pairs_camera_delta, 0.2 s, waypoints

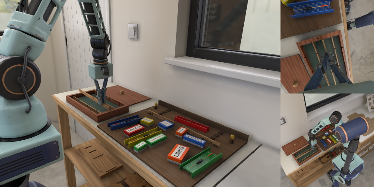R -186 34 984, -4 93 38, -75 22 -63, 3. Base. Camera 433, 1 -94 -34

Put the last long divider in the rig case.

position x=+1 y=+2 z=+2 rotation rx=+0.2 ry=-0.7 rz=+0.5 grip=-3 | base forward=+0 left=+0 turn_left=+0.0
